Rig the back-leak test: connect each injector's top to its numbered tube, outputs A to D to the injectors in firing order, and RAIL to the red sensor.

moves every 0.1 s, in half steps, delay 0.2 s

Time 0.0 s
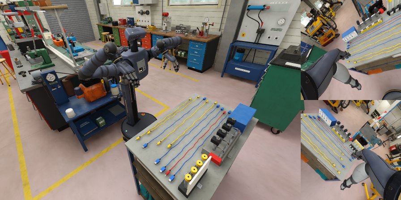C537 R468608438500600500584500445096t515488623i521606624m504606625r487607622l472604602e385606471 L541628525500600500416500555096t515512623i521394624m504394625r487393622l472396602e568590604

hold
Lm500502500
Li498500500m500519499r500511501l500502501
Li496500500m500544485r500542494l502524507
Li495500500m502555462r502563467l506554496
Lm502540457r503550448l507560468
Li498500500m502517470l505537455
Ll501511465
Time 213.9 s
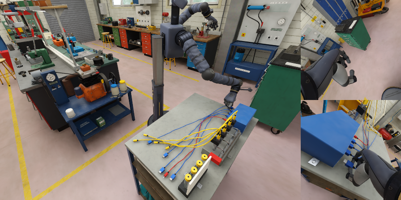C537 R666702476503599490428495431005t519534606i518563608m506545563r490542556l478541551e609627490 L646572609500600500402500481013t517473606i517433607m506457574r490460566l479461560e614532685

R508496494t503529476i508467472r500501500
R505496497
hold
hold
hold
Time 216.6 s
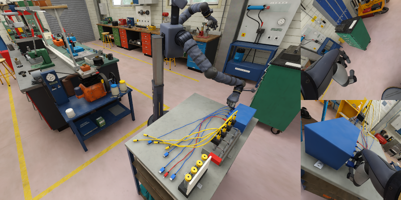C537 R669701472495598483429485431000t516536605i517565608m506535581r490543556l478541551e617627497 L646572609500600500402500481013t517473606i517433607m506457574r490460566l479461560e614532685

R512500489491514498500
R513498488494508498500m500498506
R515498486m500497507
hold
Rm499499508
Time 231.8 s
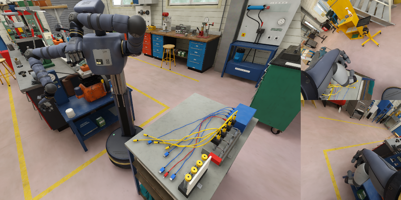C537 R291678454503599489401504510017t517525606i517569608m506543574r490540566l479540559e276582512 L404572418500600500506500600013t517473606i517433607m506457574r490460566l479461560e486532434

B557500500
B551500500
B544500500
B534500500
B524500500
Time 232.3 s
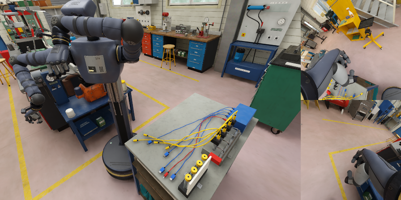C537 R289678420503599489401504510017t517525606i517569608m506543574r490540566l479540559e274582474 L402572384500600500506500600013t517473606i517433607m506457574r490460566l479461560e484532397

B514500500
hold
hold
hold
hold
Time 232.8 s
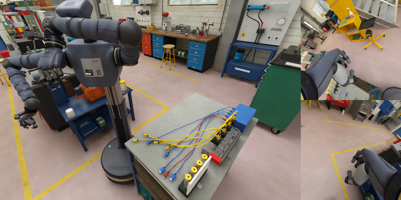C537 R289678413503599489401504510017t517525606i517569608m506543574r490540566l479540559e274582467 L402572377500600500506500600013t517473606i517433607m506457574r490460566l479461560e483532390

hold
hold
hold
hold
hold
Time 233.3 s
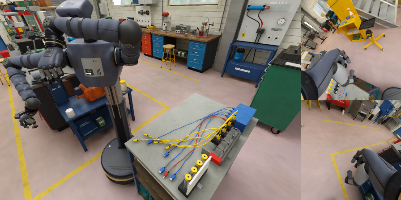C537 R289678414503599489401504510017t517525606i517569608m506543574r490540566l479540559e274582468 L402572377500600500506500600013t517473606i517433607m506457574r490460566l479461560e483532390

hold
L505514494500504503500
L512532489502508507500
L523556483501514514500
L533576478501520520500
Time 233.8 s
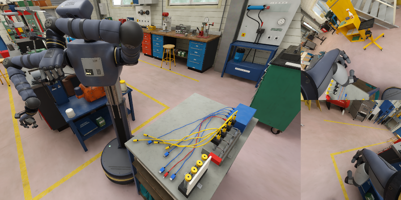C537 R289678414503599489401504510017t517525606i517569608m506543574r490540566l479540559e274582468 L402575376498600501509500600013t517473606i517433607m506457574r490460566l479461560e486535389

L541592472503526524500
L542602470503528524500e606606510
L542606470503528524500e607606527
L539606471503528527500e599606542
L539606471503528527500
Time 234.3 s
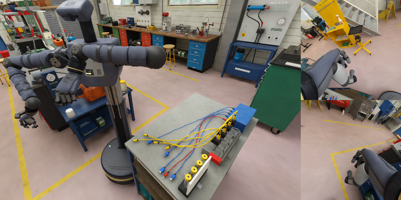C537 R289678414503599489401504510017t517525606i517569608m506543574r490540566l479540559e274582468 L411600369478597506532501595013t517473606i517433607m506457574r490460566l479461560e511560389

L539606471502528525500
L541604469502528525500
L538604469503528527500
L534592471503524524500e525540532
L529580473501520520500e511530518
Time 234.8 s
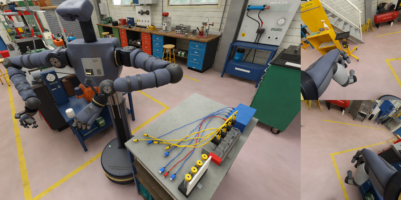C537 R289678414503599489401504510017t517525606i517569608m506543574r490540566l479540559e274582468 L421629362458589518555509583013t517473606i517433607m506457574r490460566l479461560e529583403

L527574476500518518500e504550517
L533584481501518517500e502578525
L541590493501514514500
L549584517499500504500
L550570537500488494500
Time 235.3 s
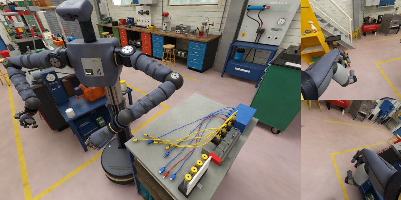C537 R289678414503599489401504510017t517525606i517569608m506543574r490540566l479540559e274582468 L429649357449582527565516574013t517473606i517433607m506457574r490460566l479461560e531594408

L540548543501484487500
L528532541502482486500
L525524535501482487500
L525524535501482487500
L528526541501480487500
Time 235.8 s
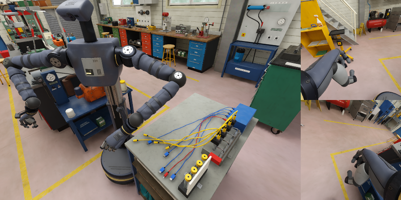C537 R289678414503599489401504510017t517525606i517569608m506543574r490540566l479540559e274582468 L440664365452585521556512582013t517473606i517433607m506457574r490460566l479461560e536596417

L533530548502478486500
L537532552502476483500
L542538556500472479500
L549548565501464474500
L556552573503460473500
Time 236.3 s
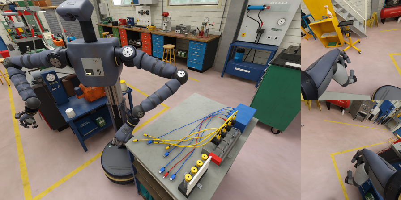C537 R289678414503599489401504510017t517525606i517569608m506543574r490540566l479540559e274582468 L450673379462592512537503593013t517473606i517433607m506457574r490460566l479461560e543600432

L559554579501460472500
L556556576500462473500
L548558569500464476500
L537558554502470480500
L526558537502480486500
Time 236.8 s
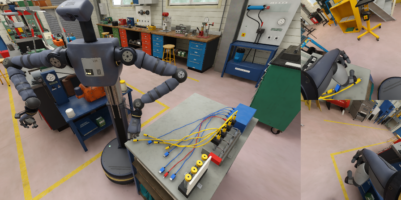C537 R289678414503599489401504510017t517525606i517569608m506543574r490540566l479540559e274582468 L466688399483598503502497600013t517473606i517433607m506457574r490460566l479461560e544605445

L514550520501490493500
L506536508
L501522501501500499500
L500510500
hold
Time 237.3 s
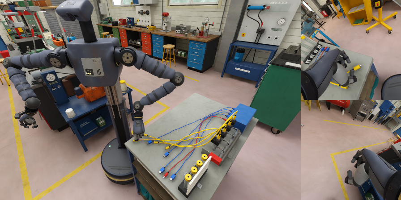C537 R289678414503599489401504510017t517525606i517569608m506543574r490540566l479540559e274582468 L470700404489599502492497600013t517473606i517433607m506457574r490460566l479461560e542612447

L500500500
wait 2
L500506500
L501514499e497504492
L501524499
L500530497500502500500
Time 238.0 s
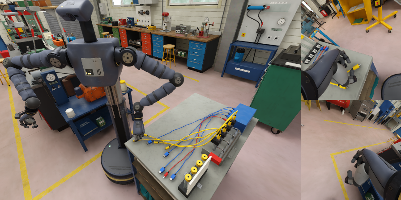C537 R289678414503599489401504510017t517525606i517569608m506543574r490540566l479540559e274582468 L470701404489599503492496600013t517473606i517433607m506457574r490460566l479461560e541612447

L499534499
L499530499
L500522500
L500514500
hold
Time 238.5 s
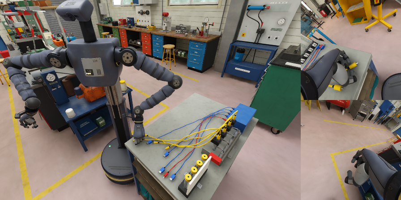C537 R289678414503599489401504510017t517525606i517569608m506543574r490540566l479540559e274582468 L470709403489599503493496600013t517473606i517433607m506457574r490460566l479461560e539617446

hold
Lt500496500i500503501
Lt500495500i500504501
hold
Li500504501
Lt500498500i500504501
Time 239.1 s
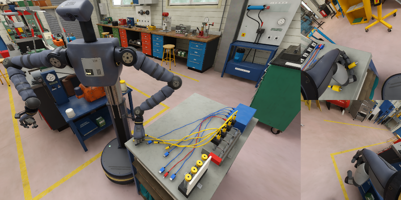C537 R289678414503599489401504510017t517525606i517569608m506543574r490540566l479540559e274582468 L470710403489599502493497600008t517469606i518436607m506457574r490460566l479461560e538617446

Li500504500
Lt500498500i500505500
Li500500501
Lt501489494i502511494m500500498r500500498l500500498
Lt503477485i505521485m500500497r500500497l500500497
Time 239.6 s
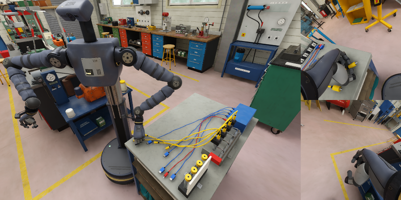C537 R289678414503599489401504510017t517525606i517569608m506543574r490540566l479540559e274582468 L470710403489599502493497600003t517467607i518441608m506457574r490460566l479461560e538617446

Lt505470476i507528476m500500497r500500497
Lt505471478i507526478m500500497r500500497l501500497
Lt505471479i507528477m500500497r500500497
Lm500500497r500500497l501499498
Lm500500497r500500497l500500498
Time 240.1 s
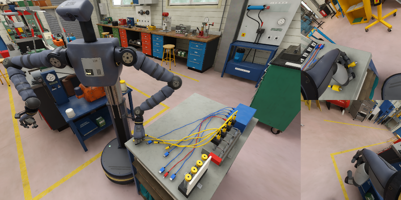C537 R289678414503599489401504510017t517525606i517569608m506543574r490540566l479540559e274582468 L470710403489599503493496600000t518463604i519442606m506457571r490460563l479461557e538617446

Lt505473479m500500497l500500498
Li508529476m500500497r500499497l500500498
hold
L500496500m500499498l500499498
L501486499499502499500
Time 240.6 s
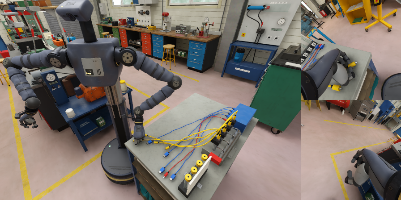C537 R289678414503599489401504510017t517525606i517569608m506543574r490540566l479540559e274582468 L470710403489599503493497600000t518462604i518441607m506457565r490460558l479460553e538617446

L503474497497502497500m500499498r499499499l500499499
L505464494495502493500
L510450485492504491500
L520438478488506487500i508530475r500498499l500499500
L530432466486506482500
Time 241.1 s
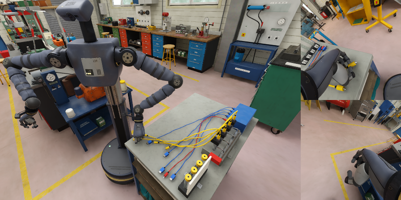C537 R289678414503599489401504510017t517525606i517569608m506543574r490540566l479540559e274582468 L471704402493600500494499600000t518462604i518441607m506455563r490459557l478459551e541613446

L541428456482506478500
L549426447477506477500
L553426443477506477500
L554426441476508476500
L554426441477508474500
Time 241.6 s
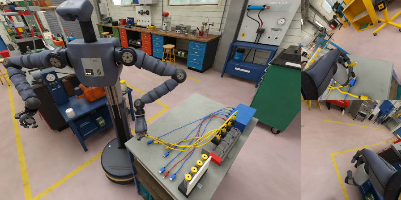C537 R289678414503599489401504510017t517525606i517569608m506543574r490540566l479540559e274582468 L480686392508599486500514599000t518462604i518441607m506455563r490457556l478458551e545604446

L556426440477506474500
L554426441476506476500
L554426441476506476500
L556428443476506476500
L557428441474508475500t505474481
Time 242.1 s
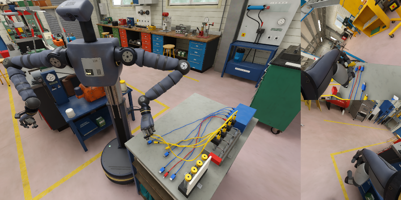C537 R289678414503599489401504510017t517525606i517569608m506543574r490540566l479540559e274582468 L497664373530587462514536592000t518462604i518441607m506455563r490457556l478458551e549588447

L557428441476508473500
L554426441478506473500
L552424444481504473500
L550420446483502471500
L548418449485502468500
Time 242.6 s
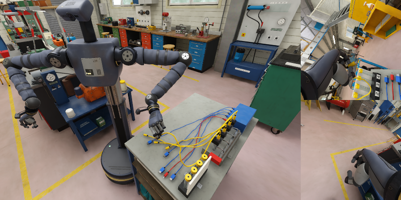C537 R289678414503599489401504510017t517525606i517569608m506543574r490540566l479540559e274582468 L513643357546568443530549582000t518462604i518441607m506455563r490457556l478458551e551578450

L547414450489500464500
L545412452493496462500
L544412453493496462500
L544412453493496462500
L544410453493496462500
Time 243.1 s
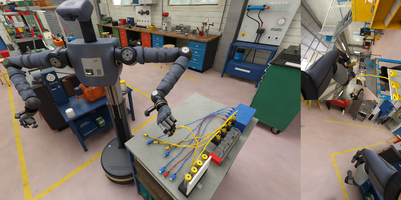C537 R289678414503599489401504510017t517525606i517569608m506543574r490540566l479540559e274582468 L527619343564544437545545577000t518462604i518441607m506455563r490457556l478458551e551574451

L544412453493496462500
L545412455493496462500
L545412455493496462500
L545414455495496461500
L543420455495498463500
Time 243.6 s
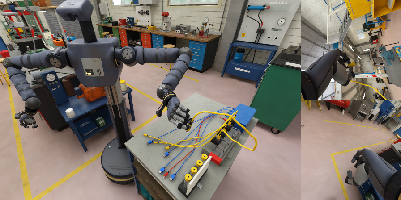C537 R289678414503599489401504510017t517525606i517569608m506543574r490540566l479540559e274582468 L539593330577514438556532577000t518462604i518441607m506455563r490457556l478458551e550576449

L539440459497500468500t504474481i508530474
L530468466500504473500
L521504473503508481500
L514536481506512487500
L505572488511516494500
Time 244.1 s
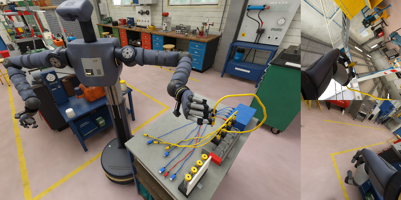C537 R289678414503599489401504510017t517525606i517569608m506543574r490540566l479540559e274582468 L549577319577490438563516576000t518462604i518441607m506455563r490457556l478458551e550581444

L498596493514520502500
L494608495516520503500e500506497
L494612495516520503500
L494610495514520505500
L494612498517520505500
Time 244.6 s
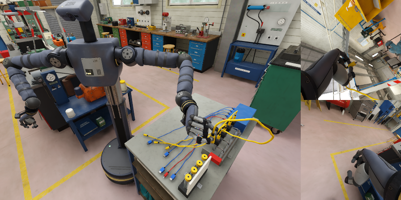C537 R289678414503599489401504510017t517525606i517569608m506543574r490540566l479540559e274582468 L549600315566496425575506566000t518462604i518441607m506455563r490457556l478458551e549583444

L492606501514518505500
L489602504511514502500
L484598510509510502500
L482592514506508502500
L481588518
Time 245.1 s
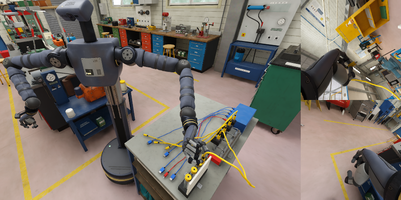C537 R289678414503599489401504510017t517525606i517569608m506543574r490540566l479540559e274582468 L547627315554507416584501555000t518462604i518441607m506455563r490457556l478458551e548591441

L480578520
L488546513
L496514504
hold
Lt504474482i508530472
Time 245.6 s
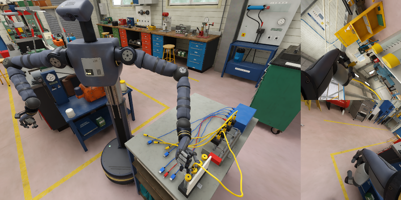C537 R289678414503599489401504510017t517525606i517569608m506543574r490540566l479540559e274582468 L542648319551510415586501551000t518462604i518441607m506455563r490457556l478458551e545600440

L499504501
L495526506
L491548510
L491550510
L495536506
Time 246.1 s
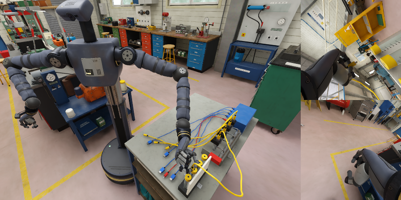C537 R289678414503599489401504510017t517525606i517569608m506543574r490540566l479540559e274582468 L542651320551510415586500552000t518462604i518441607m506455563r490457556l478458551e545601440

L497524503
L499514501
hold
hold
hold
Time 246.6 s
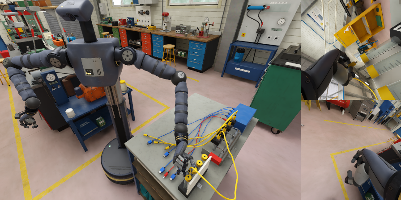C537 R289678414503599489401504510017t517525606i517569608m506543574r490540566l479540559e274582468 L541660321551510415586501552000t518462604i518441607m506455563r490457556l478458551e542606439

L503504500503500500500
L503510500504500498500
L500514500
L500516500501502499500
L501514499
